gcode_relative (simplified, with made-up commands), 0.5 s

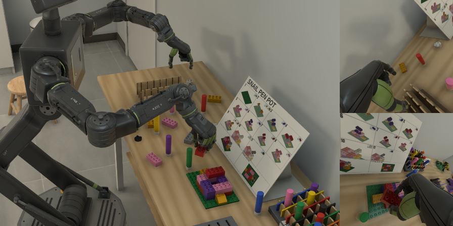R 590 -273 152, -6 2 -100, 94 -34 -6, 16, tips 15 25 124, 15 67 125, 7 45 63, -10 42 56, -22 42 51. L 500 280 183, -1 0 -100, -100 1 1, 50, tips 15 -3 125, 15 -92 125, 7 -44 74, -10 -41 66, -21 -39 60. Base. Camera 511 -1603 1143, -3 84 -54, 100 4 2

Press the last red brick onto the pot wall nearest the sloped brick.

T1 G91 G1 X30.8 Y-74.5 Z-25.9 A1.0 B2.2 C-34.8 S0.4
